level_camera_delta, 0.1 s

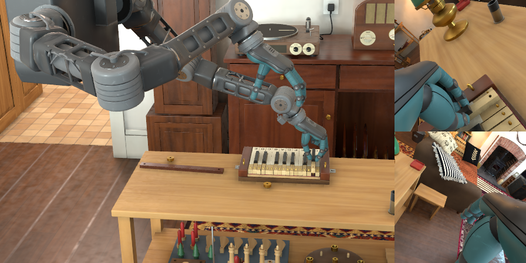R 173 553 1505, 0 100 0, 94 0 -35, 96, tips 15 -12 123, 21 106 124, 4 106 125, -13 107 122. L 353 950 1993, 1 100 4, -97 0 23, 7, tips 14 -35 124, 23 -57 126, 6 -56 125, -10 -43 56. Base. Camera 1019, -2 39 92, 100 4 0

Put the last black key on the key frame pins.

L500502501499500501493t500488497i499504499m500508496r500500500 B500500500
